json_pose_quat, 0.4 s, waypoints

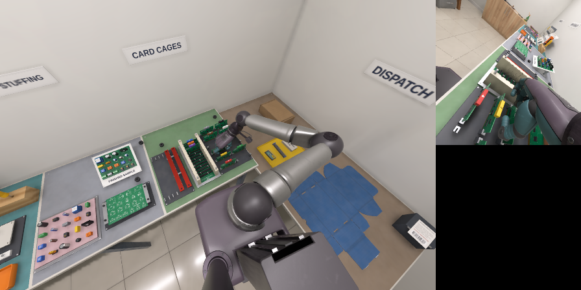R 404 -48 97, 0 2 -100, -15 99 2, 30, tips 16 16 107, 16 78 107, 6 44 74, -10 40 66, -22 39 60. Base. Camera 7 127 825, 52 -19 -84, -34 -94 0
{"arm": {"position": [0.404, -0.048, 0.097], "rotation": [0.003, -0.073, 0.997, 0.010], "gripper": 0.030, "thumb": [0.016, 0.016, 0.107], "index": [0.016, 0.078, 0.107], "middle": [0.006, 0.044, 0.074], "ring": [-0.010, 0.040, 0.066], "little": [-0.022, 0.039, 0.060]}, "base": [0.000, 0.000, 0.000]}

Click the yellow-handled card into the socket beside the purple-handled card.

{"arm": {"position": [0.400, -0.053, 0.072], "rotation": [0.001, -0.074, 0.997, 0.009], "thumb": [0.016, 0.015, 0.107], "index": [0.016, 0.079, 0.107], "little": [-0.021, 0.039, 0.060]}}
